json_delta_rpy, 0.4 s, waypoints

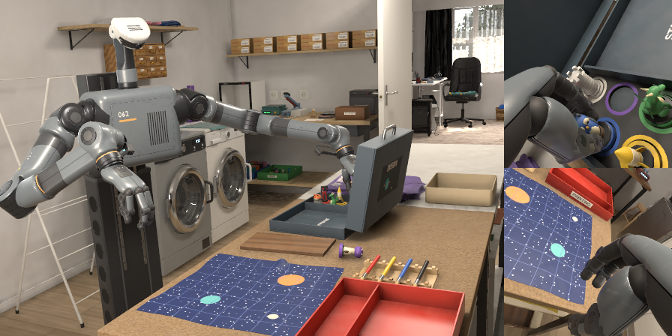R 561 -298 177, 0 -1 -100, 99 16 0, 46, tips 17 15 123, 26 78 125, 6 78 124, -13 40 67. L 464 587 50, 1 5 -100, -98 22 1, 16, tips 17 -30 124, 25 -62 125, 6 -62 124, -14 -43 56. Base. Camera 1761 -885 546, -77 61 -19, 63 78 -5

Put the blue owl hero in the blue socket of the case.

{"right": {"position": {"x": 0.1, "y": 0.0, "z": -0.2}, "thumb": {"thumb_x": 0.1, "thumb_y": -0.1, "thumb_z": 0.0}, "index": {"index_x": 0.1, "index_y": -0.1, "index_z": 0.0}, "middle": {"middle_x": 0.0, "middle_y": -0.1, "middle_z": 0.0}, "ring": {"ring_x": -0.1, "ring_y": 0.3, "ring_z": -0.7}}, "left": {"position": {"x": 0.6, "y": 0.0, "z": -4.5}, "grip": 0.01, "thumb": {"thumb_x": 1.1, "thumb_y": -10.9, "thumb_z": -2.9}, "index": {"index_x": -1.0, "index_y": 6.5, "index_z": -2.1}, "middle": {"middle_x": 0.0, "middle_y": 3.9, "middle_z": -1.6}, "ring": {"ring_x": 0.2, "ring_y": 0.4, "ring_z": 0.4}}}
